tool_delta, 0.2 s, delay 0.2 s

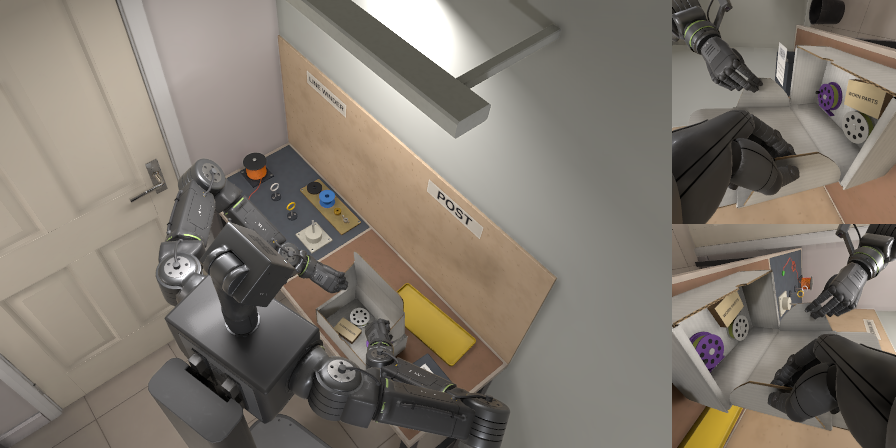R 125 1472 711, 56 71 42, -60 -1 80, 0, tips 13 31 104, 19 41 103, 4 42 104, -8 34 49, -18 33 44. L -1 1471 874, 55 70 45, -64 1 77, 0, tips 14 -33 104, 20 -43 105, 4 -44 104, -8 -34 49, -18 -33 44. Base. Camera 1644, -1 81 59, 100 1 0

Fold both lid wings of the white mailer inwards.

R509516499509496514500t501518492i498492495m500489494r499502498l500501499 L510485499491497487500t500481491i496512494m500506496r499499499l500499499 B500500500
